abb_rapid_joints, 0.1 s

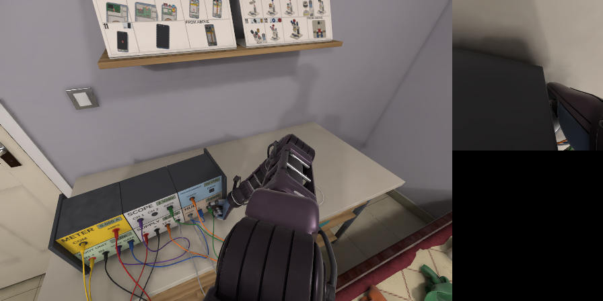R joints 170 99 125 79 -154 -28 46, 324 -446 843, 91 38 -16, -20 8 -98, 0, tips 12 30 90, 15 47 93, 6 38 53, -8 36 47, -19 35 43. Torso joints 770. Base. Head -66 39. Camera 82 -81 1503, 31 -71 -63, -92 -40 0
MoveAbsJ [170.0,99.4,125.5,78.9,-153.8,-28.2,45.8], vmax, fine, tool0;
g_MoveTo 0.2;
Set_thumb [12.3,29.6,89.8];
Set_index [15.4,46.7,92.6];
Set_middle [5.7,38.1,52.9];
Set_ring [-8.2,36.2,47.2];
Set_little [-18.6,35.5,42.6];
Set_torso [770.2];
Set_base [0.0,0.0,0.0];
Set_head [-66.4,39.0];

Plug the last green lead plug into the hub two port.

MoveAbsJ [169.8,99.1,125.8,79.3,-153.1,-28.0,45.1], vmax, fine, tool0;
g_MoveTo 0.0;
Set_thumb [13.3,31.6,88.8];
Set_index [16.3,44.7,91.6];
Set_middle [5.7,38.2,52.9];
Set_ring [-8.3,35.9,47.1];
Set_little [-18.4,35.5,42.7];
Set_base [-0.1,-0.1,0.0];
